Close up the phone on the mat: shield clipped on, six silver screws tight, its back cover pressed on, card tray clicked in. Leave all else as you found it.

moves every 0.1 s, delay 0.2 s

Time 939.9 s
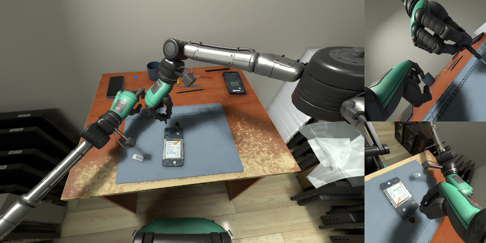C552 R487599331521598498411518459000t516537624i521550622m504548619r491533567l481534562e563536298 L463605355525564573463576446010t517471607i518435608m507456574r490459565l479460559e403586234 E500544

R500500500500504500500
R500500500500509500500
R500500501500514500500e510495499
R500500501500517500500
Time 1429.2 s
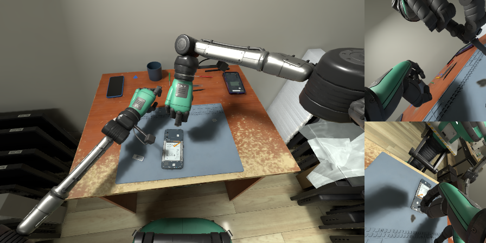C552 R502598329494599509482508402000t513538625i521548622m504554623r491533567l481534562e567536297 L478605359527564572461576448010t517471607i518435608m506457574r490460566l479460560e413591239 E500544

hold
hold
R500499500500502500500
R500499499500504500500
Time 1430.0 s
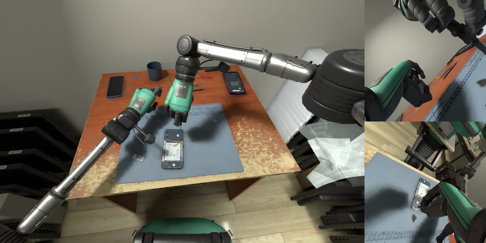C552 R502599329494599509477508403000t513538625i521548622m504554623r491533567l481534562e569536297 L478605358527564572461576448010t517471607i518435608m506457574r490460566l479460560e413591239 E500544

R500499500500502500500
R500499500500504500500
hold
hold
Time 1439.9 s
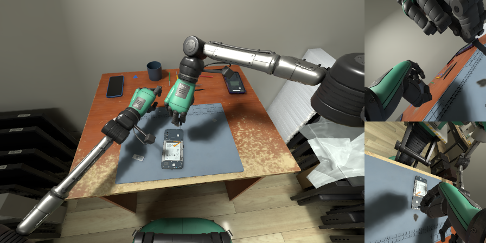C552 R502599329495599510460507409000t513538625i521548622m504554623r491533567l481534562e573537296 L478605358527564572461576448010t517471607i518435608m506457574r490460566l479460560e413591239 E500544

R499499499500502500500
R499500499500503500500
R500500499500504500500
hold
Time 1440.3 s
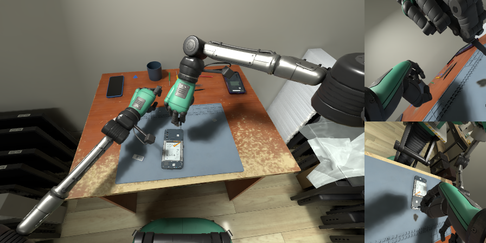C552 R502598329496599510458507410000t513538625i521548622m504554623r491533567l481534562e573537296 L478605358527564572461576448010t517471607i518435608m506457574r490460566l479460560e413591239 E500544

hold
hold
R500500500500502500500
R500500500500504500500
hold
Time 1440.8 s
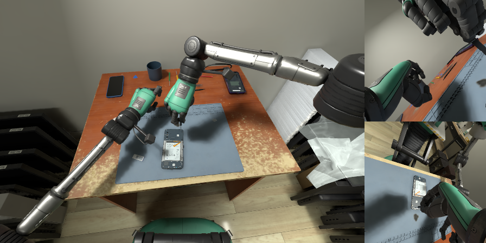C552 R502598329496599510455507411000t513538625i521548622m504554623r491533567l481534562e574537296 L478605358527564572461576448010t517471607i518435608m506457574r490460566l479460560e413591239 E500544

hold
hold
hold
hold
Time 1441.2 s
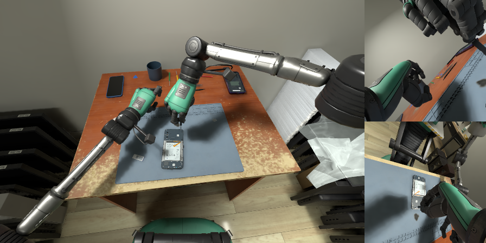C552 R502599329496599510452507412000t513538625i521548622m504554623r491533567l481534562e575537295 L478605358527564572461576448010t517471607i518435608m506457574r490460566l479460560e413591239 E500544

hold
hold
hold
R500500500
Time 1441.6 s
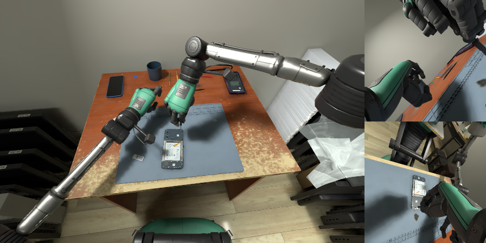C552 R502599329496599510453507412000t513538625i521548622m504554623r491533567l481534562e575537295 L478605358527564572461576448010t517471607i518435608m506457574r490460566l479460560e413591239 E500544

hold
R500501500
R500501499500501499500
R500501499500504499500e503496500
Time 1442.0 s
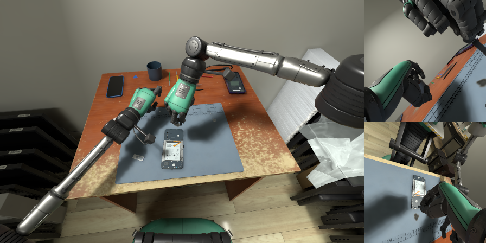C552 R502599329496599510453507412000t513538625i521548622m504554623r491533567l481534562e575537295 L478605358527564572461576448010t517471607i518435608m506457574r490460566l479460560e413591239 E500544

R500500500500507500500
R500500500500511500500
R500501500500514500500
R499501499500516500500
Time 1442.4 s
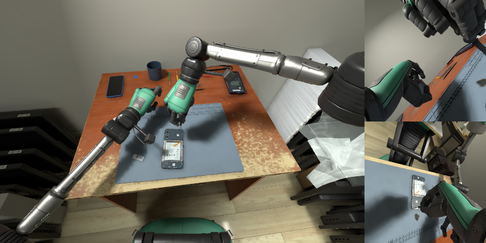C552 R502599329497599510447508416000t513538625i521548622m504554622r491533567l481534562e577536295 L478605358527564572461576448010t517471607i518435608m506457574r490460566l479460560e413591239 E500544

R499500499500516500500
R499500499500515500500
R499501500500515500500
R499501500500515500500e510496496
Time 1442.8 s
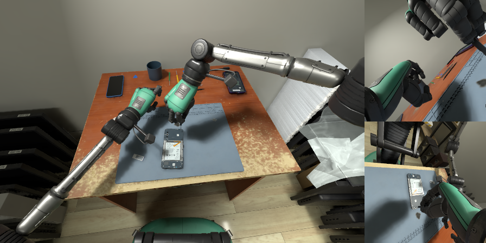C552 R502598328500599511430508429000t513538625i521548622m504554622r491533567l481534562e581536293 L478604358527564572461576448010t517471607i518435608m506457574r490460566l479460560e413591239 E500544

R500500500500515500500
R500500500500513500500
R499501499500510500500
R499500500500506500500
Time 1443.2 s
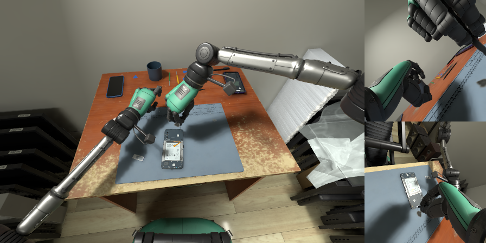C552 R501599328502599511417508445000t513538625i521548622m504554622r491533567l481534562e585535292 L478605358527564572461576448010t517471607i518435608m506457574r490460566l479460560e413591239 E500544

R500500500
hold
hold
R500499500500501500500
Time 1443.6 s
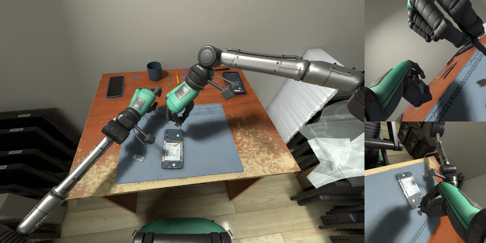C552 R501599328503599510413508451000t513538625i521548622m504554622r491533567l481534562e586535292 L478605359527564572461576448010t517471607i518435608m506457574r490460566l479460560e413591239 E500544

R499498500
R499498500500498500500
R500497500500491500500
R501498500500481500500
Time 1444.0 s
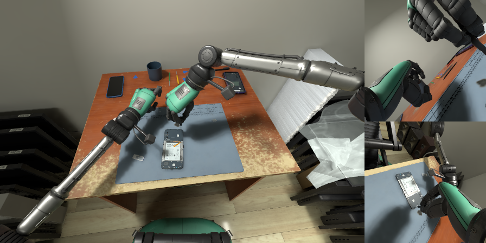C552 R501599328503599510413508451000t513538625i521548622m504554623r491533567l481534562e586535292 L478605359527564572461576448010t517471607i518435608m506457574r490460566l479460560e413591239 E500544

R502499501500470500500
R503500502500457500500e468501511
R503499502500449500500
R502499502500452500500
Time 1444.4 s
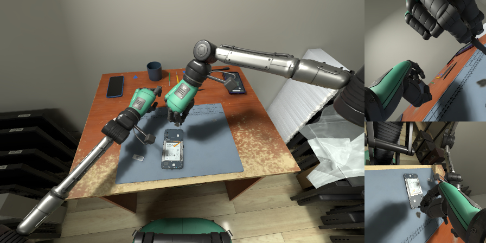C552 R502598329499599511438508422000t513538625i521548622m504554623r491533567l481534562e578537295 L478605359527564572461576448010t517471607i518435608m506457574r490460566l479460560e413591239 E500544

R501500501500462500500e469497506
R501501501500479500500
R501501500500495500500
R501501500500505499500
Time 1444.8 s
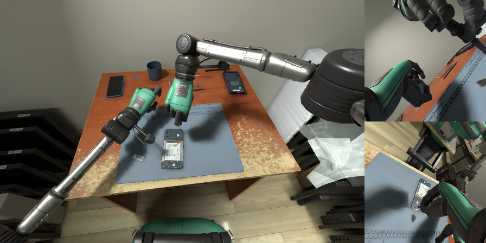C553 R502598329493599508486507401000t513538625i521548622m504554623r491533567l481534562e567536297 L478605358527564572461576448010t517471607i518435608m506457574r490460566l479460560e413591239 E500544

R500501499501507499500
hold
R500500500500502500500
R500499500
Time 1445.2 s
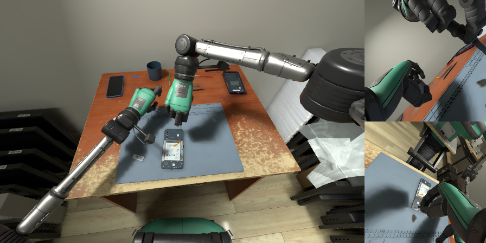C552 R502598329494599510480508402000t513538625i521548622m504554623r491533567l481534562e568536297 L478605358527564572461576448010t517471607i518435608m506457574r490460566l479460560e413591239 E500544

hold
hold
R500500501499502501500
R500500501499503501500
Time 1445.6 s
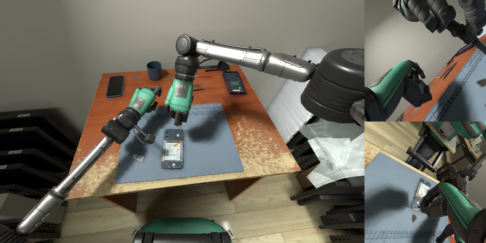C552 R502598329494599509480508402000t513538625i521548622m504554623r491533567l481534562e568536297 L478605358527564572461576448010t517471607i518435608m506457574r490460566l479460560e413591239 E500544

R501500501499503501500
hold
hold
hold
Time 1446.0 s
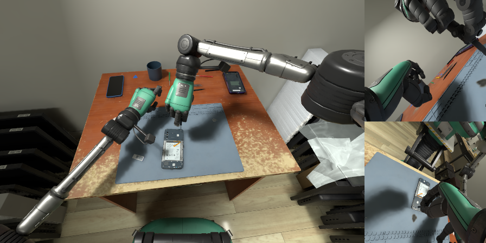C552 R502598329493599508476506403000t513538625i521548622m504554623r491533567l481534562e568536297 L478605358527564572461576448010t517471607i518435608m506457574r490460566l479460560e413591239 E500544

hold
R500500500
hold
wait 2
R500499499
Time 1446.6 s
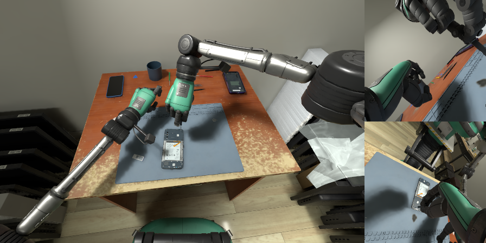C552 R503598329493599508476506403000t513538625i521548622m504554623r491533567l481534562e568537297 L478605358527564572461576448010t517471607i518435608m506457574r490460566l479460560e413591239 E500544

R500499499500501500500
R500499500500502500500
R500500500500503500500
R500500500500504500500
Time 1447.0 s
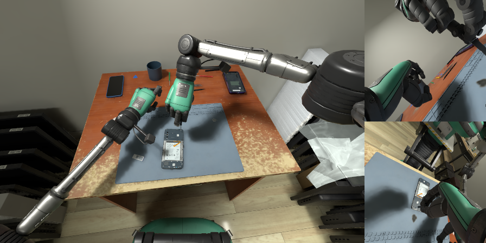C552 R502598329493599508475506403000t513538625i521548622m504554623r491533567l481534562e569537297 L478605358527564572461576448010t517471607i518435608m506457574r490460566l479460560e413591239 E500544

hold
hold
hold
R500500499500502500500
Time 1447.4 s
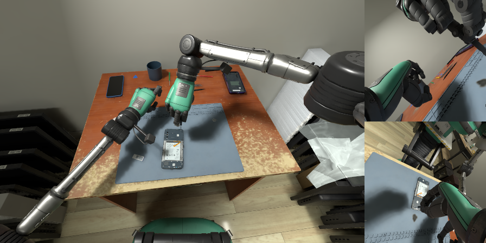C552 R502598329494599508472506404000t513538625i521548622m504554623r491533567l481534562e570537297 L478605358527564572461576448010t517471607i518435608m506457574r490460566l479460560e413591239 E500544

R500500499500504500500
R500499500
hold
hold
hold
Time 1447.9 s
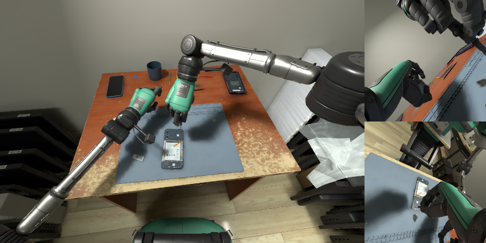C552 R503598329494599508468506405000t513538625i521548622m504554623r491533567l481534562e570537296 L478605358527564572461576448010t517471607i518435608m506457574r490460566l479460560e413591239 E500544

R500500499500502500500
R500500499500504500500
hold
hold
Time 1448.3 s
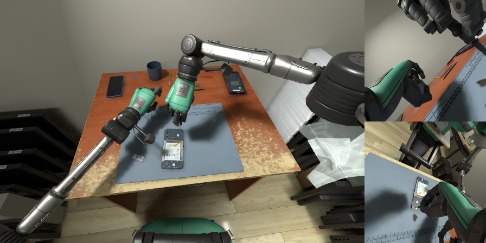C552 R502598329494599509466506406000t513538625i521548622m504554623r491533567l481534562e571537296 L478605358527564572461576448010t517471607i518435608m506457574r490460566l479460560e413591239 E500544

R500500500500502500500
R500500500500504499500
hold
R500499500500501500500
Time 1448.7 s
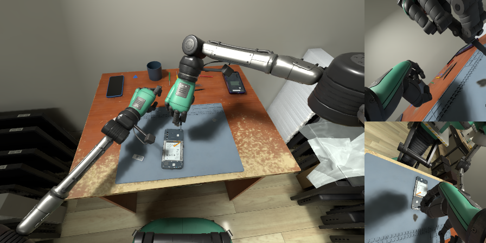C552 R502598329495599509463506407000t513538625i521548622m504554623r491533567l481534562e572537296 L478605358527564572461576448010t517471607i518435608m506457574r490460566l479460560e413591239 E500544

hold
hold
hold
R500500499500502500500
